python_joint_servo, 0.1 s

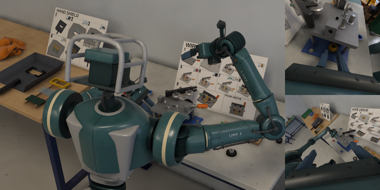R joints 90 62 -25 115 -63 92 28, 347 -203 485, 43 69 -58, 71 -66 -25, 110. L joints 53 27 -51 66 -79 75 -75, 544 79 41, -7 -77 -63, -100 9 0, 28. Torso joints 379. Base. Camera -995 -629 1268, 74 37 -56, 41 -91 -6
right.servo_j([1.574, 1.082, -0.442, 2.011, -1.091, 1.603, 0.495])
right.gripper.move(0.110)
left.servo_j([0.919, 0.478, -0.890, 1.148, -1.379, 1.316, -1.306])
left.gripper.move(0.028)
torso.move(0.379)
base.move(0.000, 0.000, 0.000)

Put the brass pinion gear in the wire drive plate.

left.servo_j([0.913, 0.470, -0.893, 1.162, -1.388, 1.297, -1.297])
